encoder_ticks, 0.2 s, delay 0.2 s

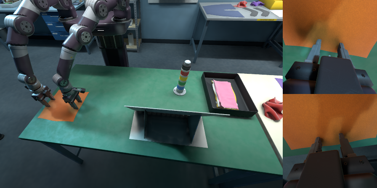R joints 11 80 22 53 -1 25 -102, 504 -280 814, 0 -1 -100, 100 2 0, 50. L joints -31 94 15 28 0 43 -57, 498 -73 814, 1 0 -100, -100 -2 -1, 48. Torso joints 886. Base. Camera 935 464 1503, -64 -13 -76, -15 99 -4
2178,2963,2294,2649,2041,2330,887,50,1695,3122,2218,2361,2043,2533,1394,48,886,0,0,2048

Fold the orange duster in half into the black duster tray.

2178,2967,2293,2646,2042,2331,886,50,1696,3125,2218,2360,2043,2529,1393,50,886,0,0,2048
